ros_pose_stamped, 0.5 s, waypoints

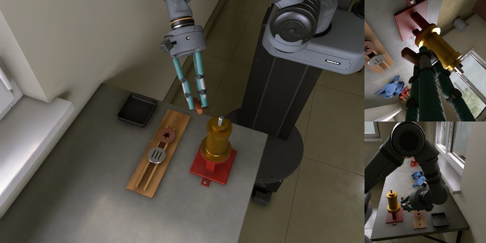R 398 -204 157, 59 48 -65, -55 83 10, 29. Base. Camera 929 -47 826, -55 -21 -81, -37 93 1
pose: {position: {x: 0.3983, y: -0.2044, z: 0.1569}, orientation: {x: -0.241, y: 0.875, z: 0.166, w: 0.385}}
gripper: {position: 0.0294}
base: {forward: 0.0000, left: 0.0000, turn_left: 0.000}

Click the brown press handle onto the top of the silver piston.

pose: {position: {x: 0.4295, y: -0.1684, z: 0.2305}, orientation: {x: -0.543, y: 0.603, z: 0.007, w: 0.585}}
gripper: {position: 0.0200}
base: {forward: -0.0002, left: 0.0000, turn_left: 0.000}
